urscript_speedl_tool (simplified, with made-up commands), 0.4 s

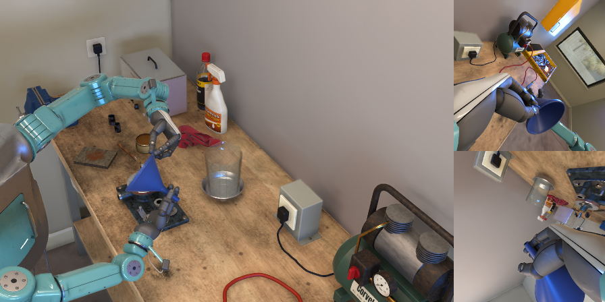R -119 970 1109, 41 -85 35, 12 42 90, 23, tips 14 27 124, 21 64 125, 4 65 124. L -171 914 1209, -38 18 -91, -87 -40 28, 0, tips 16 -38 124, 21 -51 126, 5 -50 125. Camera 1269, 1 60 80, 100 -2 0

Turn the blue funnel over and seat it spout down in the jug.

right: speedl(in_tool([0.000, 0.000, 0.000, 0.00, 0.00, 0.00]), a=5)
right: rq_move(122)
right: set_thumb([0.001, -0.018, 0.000])
right: set_index([0.000, 0.019, 0.000])
right: set_middle([0.000, 0.020, 0.001])
left: speedl(in_tool([0.000, 0.000, 0.000, 0.00, 0.00, 0.00]), a=5)
left: rq_move(255)
left: set_thumb([0.000, 0.000, 0.000])
left: set_index([0.000, 0.000, 0.000])
left: set_middle([0.000, 0.000, 0.000])
